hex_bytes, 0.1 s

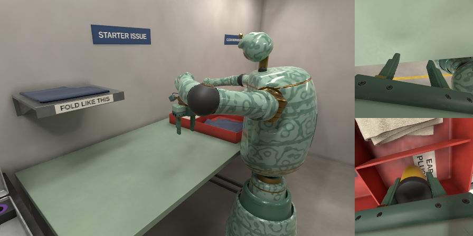R 234 489 1672, -2 100 3, -74 -3 67, 53. L 34 352 864, 1 100 0, 86 0 50, 60. Base. Camera 554, 0 32 95, 100 1 0

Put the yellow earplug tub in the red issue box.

8068078458008008008F2800800800800800800747800800800
